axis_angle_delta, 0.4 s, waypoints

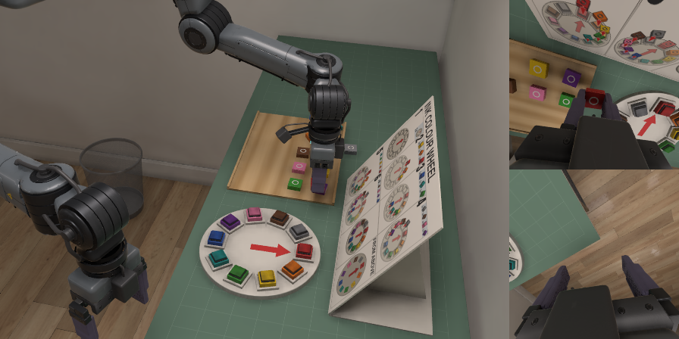R 349 -259 957, 0 0 -100, 0 -100 0, 94. L 415 306 872, 0 0 -100, 45 -89 0, 31. Base. Camera 790 -589 1641, -41 68 -61, 85 53 2

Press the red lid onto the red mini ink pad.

right position: 0.0 0.0 0.0
left position: 3.9 -11.5 -0.1; rotation: 0.00 0.03 -1.00 2.9; gripper: 2.0
base: 0.0 0.0 0.0
